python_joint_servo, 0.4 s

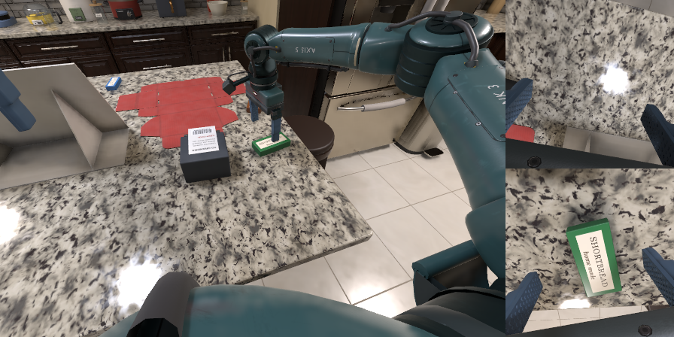R joints 103 28 -110 67 -78 84 -64, 581 -214 1002, 1 -7 -100, 98 18 0, 102. L joints 118 47 -77 106 -60 115 -112, 364 202 1228, 0 0 -100, 0 100 0, 110. Torso joints 416. Base. Head -18 45. Camera 106 -25 1346, 67 -22 -71, -31 -95 0
right.servo_j([1.792, 0.493, -1.915, 1.171, -1.357, 1.464, -1.121])
right.gripper.move(0.102)
left.servo_j([2.058, 0.825, -1.348, 1.849, -1.050, 2.006, -1.959])
left.gripper.move(0.110)
torso.move(0.416)
base.move(0.000, 0.000, 0.000)
head.move(-0.315, 0.786)

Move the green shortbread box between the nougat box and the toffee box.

right.servo_j([1.788, 0.497, -1.954, 1.158, -1.347, 1.425, -1.150])
right.gripper.move(0.090)
left.servo_j([2.060, 0.820, -1.348, 1.843, -1.049, 2.009, -1.960])
torso.move(0.414)
